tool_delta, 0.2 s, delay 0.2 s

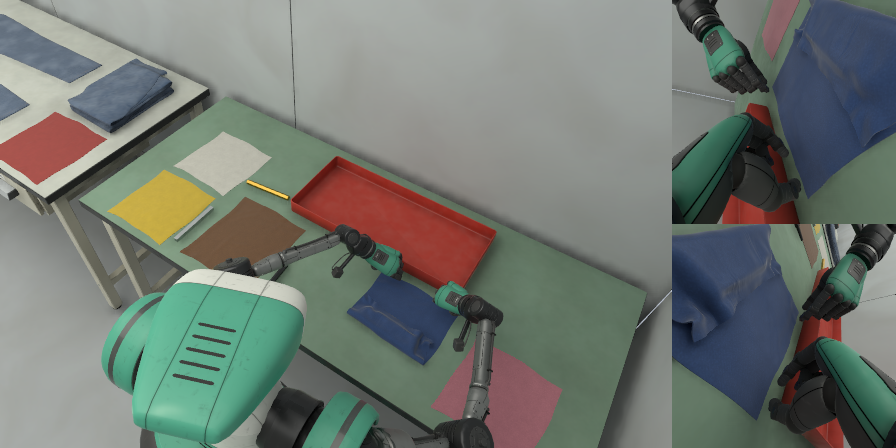R 351 1238 771, 27 88 40, -81 -2 59, 8, tips 16 29 123, 16 61 124, 6 43 73, -10 40 65, -22 39 59. L 195 1241 884, 30 88 36, -82 5 56, 17, tips 15 -24 124, 16 -69 125, 6 -44 74, -10 -41 66, -21 -39 59. Base. Camera 1274, 2 76 65, 100 -3 0

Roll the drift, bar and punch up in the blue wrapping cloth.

R500500500500500500507t500496501i499507502m500500501r500500501l500500501 L500500500500500500494t500499500i499501500m500500500r500500500l500499500
